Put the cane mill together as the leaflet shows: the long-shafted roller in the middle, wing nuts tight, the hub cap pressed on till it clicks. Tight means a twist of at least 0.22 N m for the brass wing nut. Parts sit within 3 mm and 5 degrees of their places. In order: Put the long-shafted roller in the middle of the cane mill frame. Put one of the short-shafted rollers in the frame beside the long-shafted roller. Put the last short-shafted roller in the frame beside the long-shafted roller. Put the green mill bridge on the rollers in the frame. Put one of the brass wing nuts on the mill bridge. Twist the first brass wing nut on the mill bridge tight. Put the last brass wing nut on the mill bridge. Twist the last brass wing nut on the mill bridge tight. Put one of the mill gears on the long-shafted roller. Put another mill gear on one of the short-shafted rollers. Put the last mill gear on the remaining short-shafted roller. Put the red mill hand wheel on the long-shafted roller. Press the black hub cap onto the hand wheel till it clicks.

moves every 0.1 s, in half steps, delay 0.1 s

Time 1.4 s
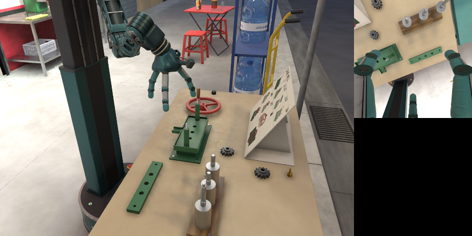C530 R491601460505599488408500462148t500416653i573542653m427542653e448571516

hold
R506502510488500492500t500506500i495497500m505497500
R513504527471498481500t500512500i490494500m510494500
R520508544456496470500t500511500i490494500m510494500
R522508549445494459500t500509500i491495500m509495500
R524508555442494452500t500506500i491495500m509495500
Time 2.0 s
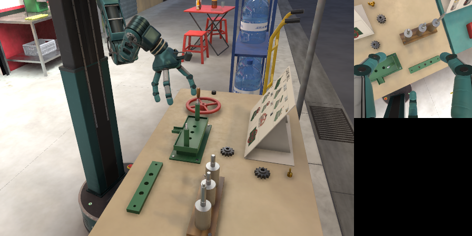C530 R494602464517594470408504460130t500427653i563537653m437537653e444582527

R527510558443494448500t500505500i491495500m509495500
R536512570457492452500t500505500i491495500m509495500
R547512585477488464500t500507500i491495500m509495500
R560514597493484477500t500508500i490494500m510494500
R567514604503480486500t500508500i490494500m510494500
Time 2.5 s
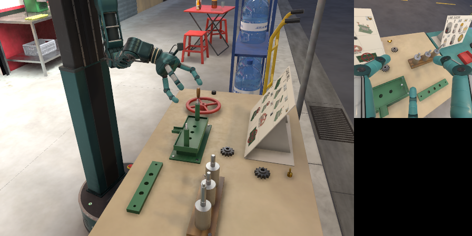C530 R505604484555559440418523448100t500438653i549528653m451528653e430597561

R564514602506472493500t500508500i490494500m510494500
R557512594502464499500t500508500i490494500m510494500
R546510577497468503500t500508500i489494500m511494500
R533508556497482503500t500509500i489494500m511494500
R520506533499492503500t500512500i489494500m511493500
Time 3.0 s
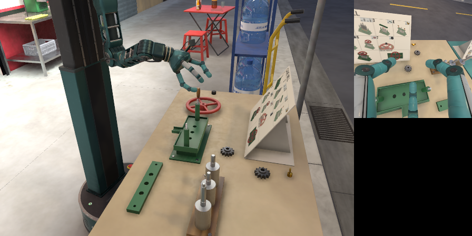C530 R521607508569558456434525430068t500451653i533519653m467519653e427598568

R508502514t500512500i489494500m511494500
Rt500513499i495497499m505497499
Rt500513499i496497499m504498499
Rt500504499m503499499
Rt500507497i487492495m513493495
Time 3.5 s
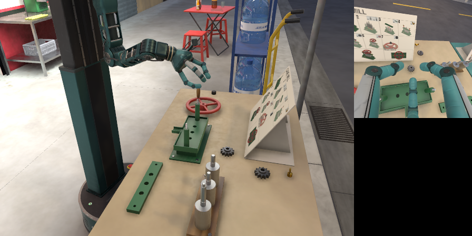C530 R522607511569558457435525428040t500468652i523513652m477513652e427598569

Rt500502500i499499500m501500500
Rt500502501
Rt500501502
Ri501501501m499501501 B499500499
Rt500510496i487492494m514492494 B495500490
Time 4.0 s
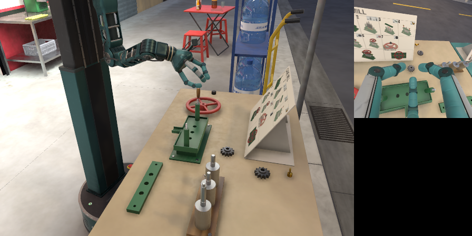C530 R522607511569558457435525428032t500473652i520512652m480512652e427598569

Rt500502500i501501500m499500500 B487500476
B478501459
R494496501 B470501445
B464502435
B460502429
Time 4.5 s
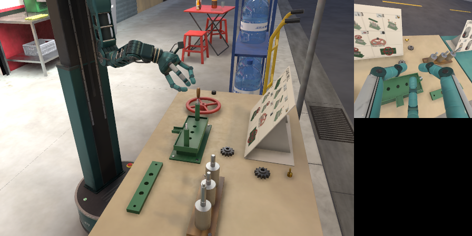C530 R504607502563558449426525437031t500476652i520512652m480512652e419598571

B460503428
R501500502 B461503430
B465502438
B471502449
B479501462
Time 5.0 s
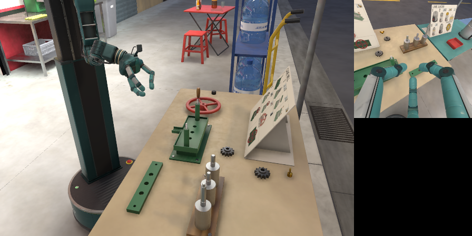C530 R464607493548558435413525458032t500476652i521512652m479512652e399598580

R504502499 B487501477
B497500492
R508504497 B507500496
B517500493
B527500486
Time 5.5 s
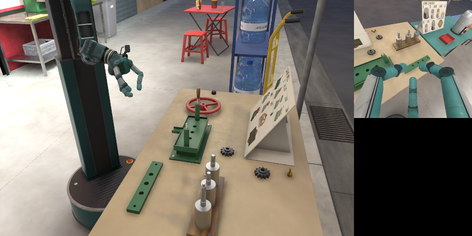C530 R456607491544558432410525463032t500476652i521512652m479512652e394598584

R500502494500500500500 B537500481
R500502494 B545499476
B552499472
B559498469
B564498468
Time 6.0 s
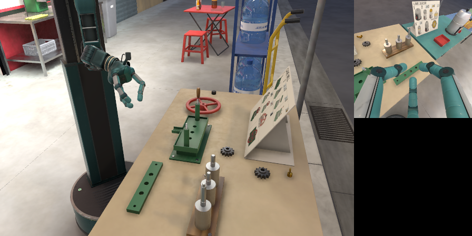C530 R458607466539558428408525470032t500476652i521512652m479512652e404598566

B568498467
B569498467
B570498465
B569498465
B567498466
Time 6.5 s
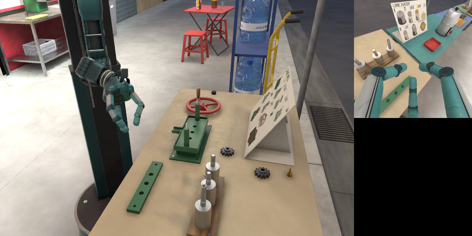C530 R459607426529558424405525482032t500476652i521512652m479512652e417598533

B563498469
B557498472
B551499475
B543499480
B534499483
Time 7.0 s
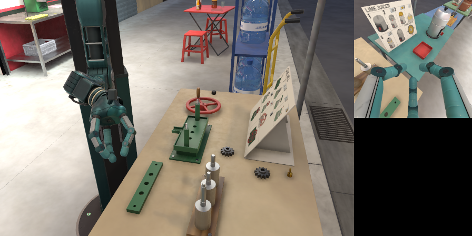C530 R455608392521558421403525492032t500476652i521512652m479512652e425598502

B525499488
B515500494
hold
hold
hold
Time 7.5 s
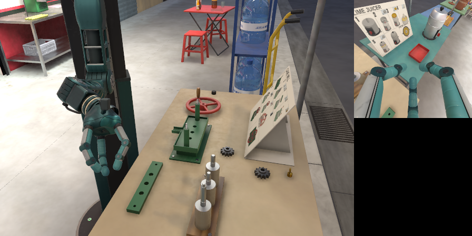C530 R454608381519558421403525496032t500476652i521512652m479512652e427598490

hold
hold
hold
hold
hold
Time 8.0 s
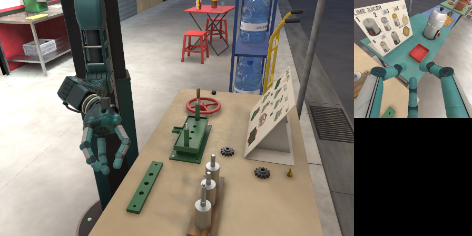C530 R454607382519558421403525495032t500476652i521512652m479512652e427598490

hold
R525506507499496502500
R555518513499492502500
R585528519499482497500
R603534524501474494500
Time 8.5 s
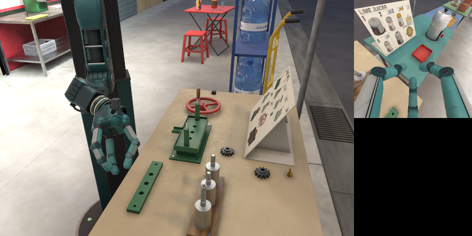C530 R461610384521558421403524491032t500476652i521512652m479512652e428598491

R613536526503472493500
R616538528503474493500
R617538526504476491500
R613536525508478492500
R596528519517484501500
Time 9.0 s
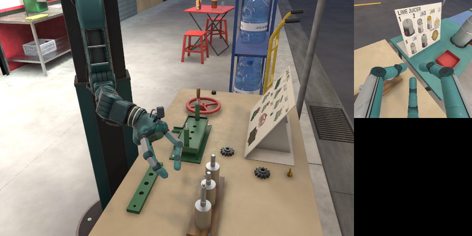C530 R492620391542558430410531471032t500476652i521512652m479512652e430598489

R577520513530488511500
R558512507545492526500
R542508503555494539500
R531504498561496546500
R528504497560498548500
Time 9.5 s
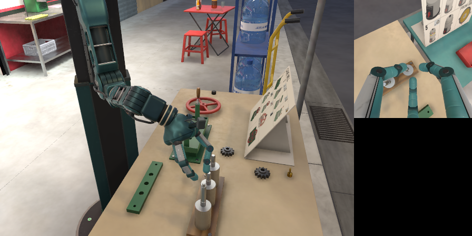C530 R509625394532586460406522473032t500476652i521512652m479512652e440594472

R523502497556500546500
R520504500548498540500
R513506501532498527500
R505512504515498511500
R498510504506500502500
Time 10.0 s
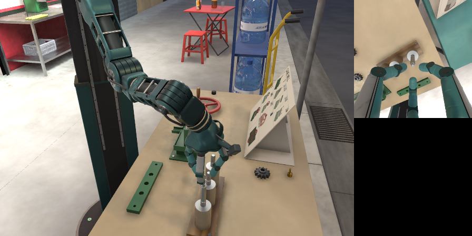C530 R513627395500600499403500476032t500476652i521512652m479512652e459575447

hold
hold
hold
hold
hold
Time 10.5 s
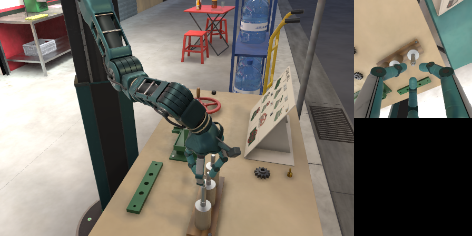C530 R513628395500600500403500477032t500476652i521512652m479512652e460574446

R501516498
R502534496498498499500
R502550496
R501560498500498500500
R501562498
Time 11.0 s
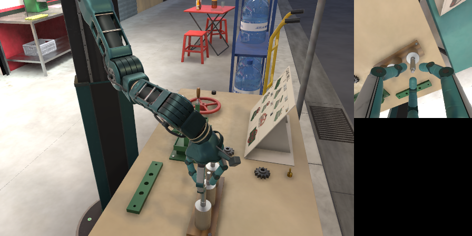C530 R513636395500600500403500476032t500476652i521512652m479512652e460574446

R501558498
R500544500
R499530502
R500514500
hold
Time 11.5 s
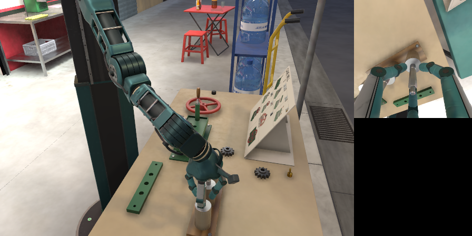C530 R513648395500600500403500475032t500476652i521512652m479512652e462571443

hold
hold
Rt500505500i497498500m503498500
hold
Rt500505500i497498500m504498500
Rt500505500i497498500m504498500
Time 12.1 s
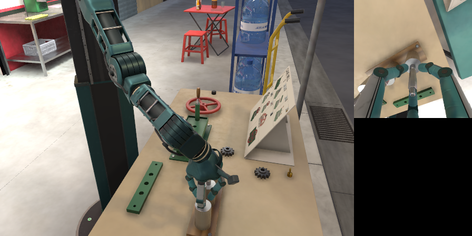C530 R513648395500600500403500475026t500480652i519511652m481511652e462571443

Rt500505500i497498500
Rt500505500i496498500m504498500
Rt500505500i496498500m504498500
Rt500505500i496498500m504498500
Rt500500499i496498500m504498500
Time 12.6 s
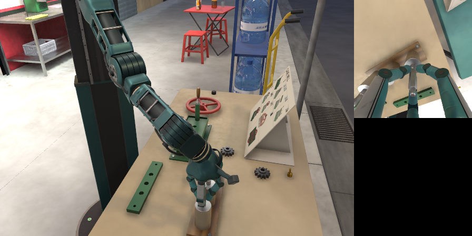C530 R513648395500600500403500475014t500487653i514508652m486508652e462571443

Rt500499499i496498500m504498500
Ri496498500m499500500
Rt500506498i494497497m507496497
Rt500517491i482489487m520488486
Rt500523487i475486481m527484480
hold
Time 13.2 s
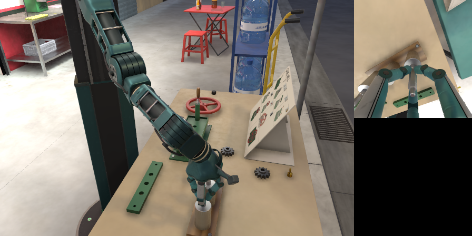C530 R513648395500600500403500475007t500488652i510506652m489506652e462571443

Rt500520488m525485481
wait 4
R500496500
hold
hold
R500474500
R499448502
R495420507498494499500t500522487i475485480m526484479
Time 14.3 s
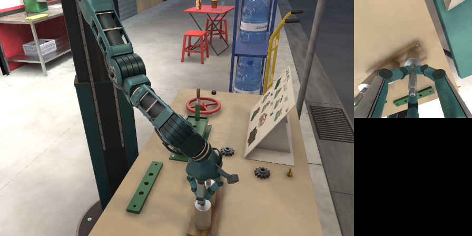C530 R513646395500600500403500475007t500488652i510506652m489506652e461572444

R483398523498488499500t500524485i472483477m529482476
R471400548496484498500t500527482i469482473m532480472
R465414572496482498500t500528481i468481471m533480470
R471436592497478501500m533480470
R483448601497476501500m533480470
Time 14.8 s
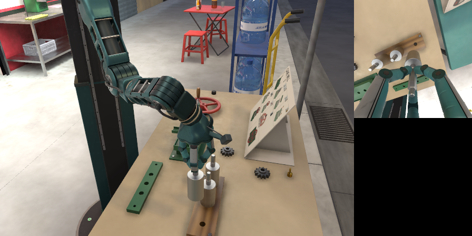C530 R507625406501600497407500463006t500489652i509505651m490506652e455581454

R494458606498476499500
R504466608498478499500
R512472610500478500500
R516476611501478498500
R520480611501478498500
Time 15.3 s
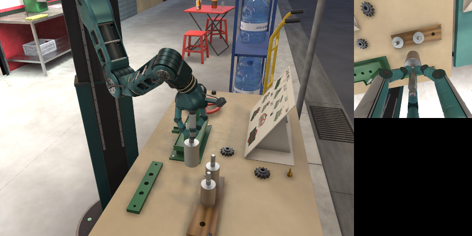C530 R507618434502600496417499445006t500489652i509505651m490506652e451590469

R523484610501478498500
R525486609503476499500m533480470
R525488609502476501500m533480470
R523494610502478501500m533479470
R521498609503478499500m533479470
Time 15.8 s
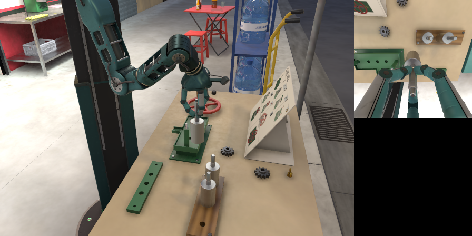C530 R514616463503600496430499429006t500489652i509505651m490506652e451593480

R517502607503476499500m533479470
R513506608502476501500m533479470
R506512607504476502500m533479470
R500520607504474502500m533479470
R492530601503472503500m533479470
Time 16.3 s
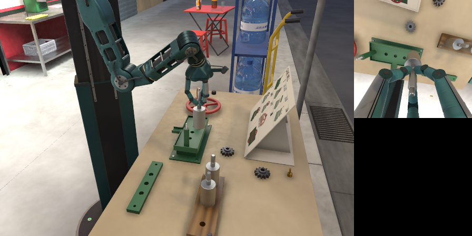C530 R518620492502600499447500415006t500489652i509505651m490506652e451594490

R482538592503472503500m532479470
R477544575501476503500i468481471m532479470
R475548554501478503500i468481471m532479471
R483540530502484501500m532479470
R492528509503492499500i468481471m532479470
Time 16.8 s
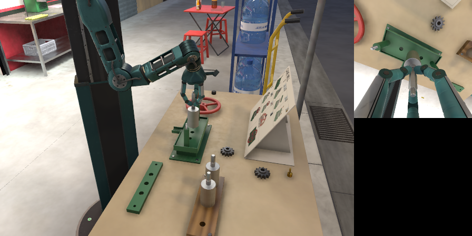C530 R513633512499600499468499405006t500489652i509505651m490506652e446596496

R498512499m532479470
R499500497m532479470
Ri468481471m532479470
R499490502500500500500m532479470
Rm532479470
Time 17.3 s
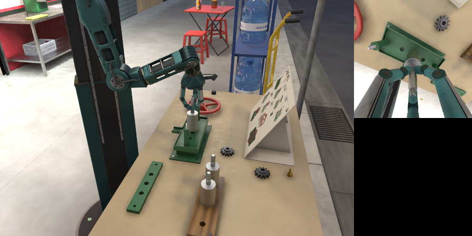C530 R513636512499600500470500405006t500489652i509505651m490506652e444596496

Ri468481471m532479470
Rm532479470
Rm532479470
Rm532479470
R496494498501500498500m532479470
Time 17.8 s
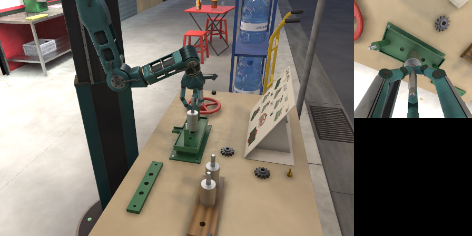C530 R513636512499600500470500405006t500489652i509505651m490506652e444596496

R496496498m532479470
R496500498501500498500m532479470
R498502499m532479470
R498504499m532479470
R498504499m532478470
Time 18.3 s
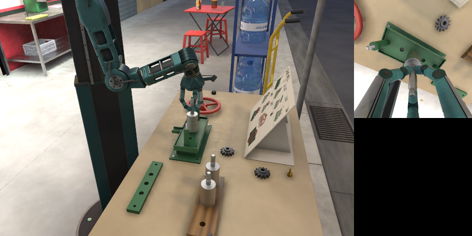C530 R513638512500600501470501405006t500489652i509505651m490506652e443596496

R498504499m532478470
R498502499i468481470m532478470
R498502499i468481470m532478470
R498504499i468481471m532478470
Ri468481471m532478470
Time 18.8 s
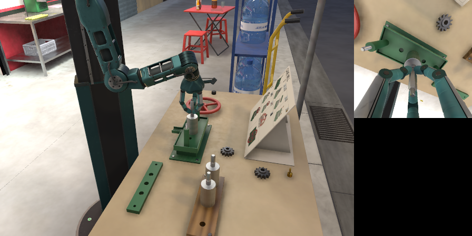C530 R513641512500600501470501405006t500489652i509505651m490506652e442597496

R497498501i469481471m532478471
Ri468480471m532478471
Ri468480471m532478471
R498506499t500525484i471482474m530480474
Rt500512494i485491491m515490491
R497502501t500499500i500500501m500500501
R497502501t500499500i501500500m499500500
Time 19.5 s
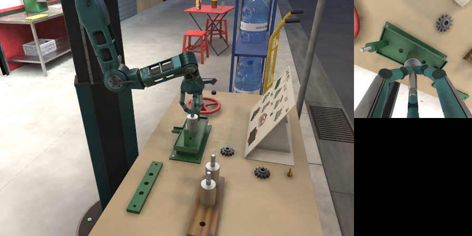C530 R513641512501600501470501405007t500488652i510506651m490506652e442596496

R498502499t500499499i501501499m499501499
Rt500499499i501501499m499501499
Rt500497500i503501500m497502500
Rt500491500i507504500m493504500
Rt500492501
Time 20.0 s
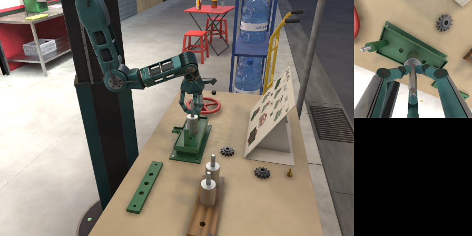C530 R513641512500600500470501405013t500485651i513507652m487508652e442597496

Rt500495501i505503501
R500498500i503502501
R500482500t500498500i503502500m498501500
R500456500i502501500
R500436500
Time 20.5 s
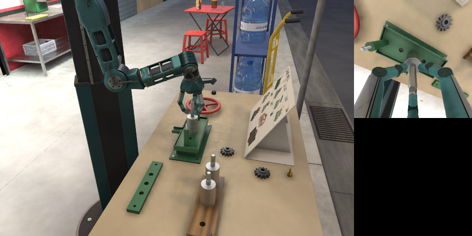C530 R512640512500600500470501405029t500477653i520511652m480511652e442597496

R500428500
R502438494501500492500
R506454487504502480500
R507472473506502461500
R514480458508504440500
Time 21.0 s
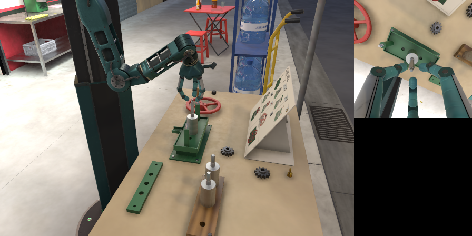C530 R513624511508600502469504405031t500476652i521512652m479512652e444596495

R516482448505506428500
R518484442500508424500
R525484432495510426500
R532486420491516431500
R535486402491524450500
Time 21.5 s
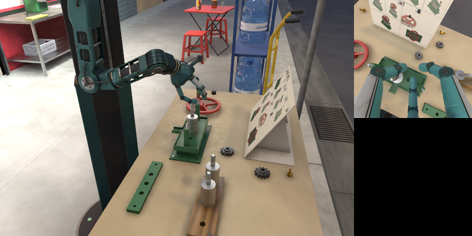C530 R519618497564577502474525407031t500476652i521512652m479512652e418597499

R535488387493532475500
R531492376501538492500
R521504374510542498500
R508516375515546496500
R494530378520550493500
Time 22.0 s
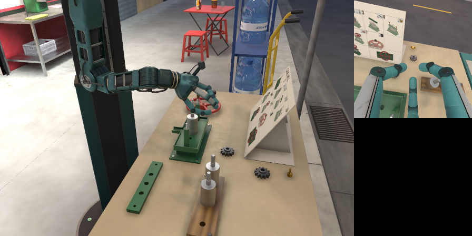C530 R528616466577560479454531417031t500476652i521512652m479512652e421597500

R483542382524554491500
R479550387526554489500
R479554395530550500500
R483550408537544516500
R489538428541536531500
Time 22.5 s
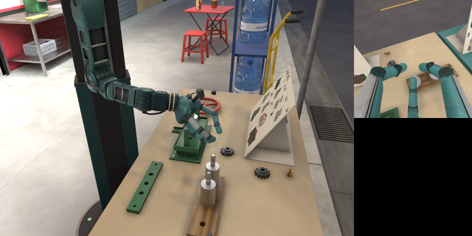C530 R523626435566563460426549454031t500476652i521512652m479512652e426598497

R495528446547530542500
R497522455549526549500
R496520459549526554500
R498516464547526553500
R500514470544528549500
